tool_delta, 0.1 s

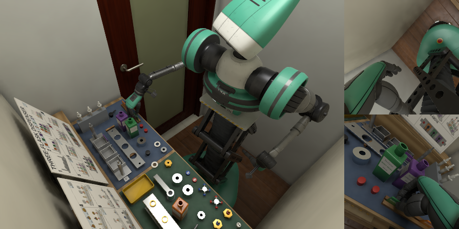R -217 943 821, -1 100 1, -76 0 -65, 0, tips 15 41 125, 24 55 125, 6 54 126, -10 41 64, -21 39 58. L 411 1012 568, -25 56 79, -64 -71 30, 96, tips 15 12 123, 21 -106 124, 4 -106 125, -13 -107 122, -28 -104 102. Base. Camera 1846, 0 76 66, 100 0 0

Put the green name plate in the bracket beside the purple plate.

R500500483t502523490i498490496m499488494r500500497l501500497 B500500500
